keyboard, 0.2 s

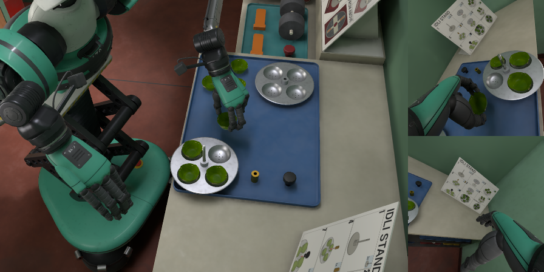R -199 754 455, 0 100 0, 85 0 -53, 96, tips 15 -12 123, 21 106 124, 4 106 125, -13 107 122, -28 104 102. L 50 985 815, -2 100 0, -58 -1 81, 51, tips 15 -13 125, 24 -78 126, 6 -80 125, -10 -40 64, -21 -39 58. Base. Camera 1073, -1 79 61, 100 1 0

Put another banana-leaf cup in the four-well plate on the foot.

L> a10 f1 s38 q1 x2
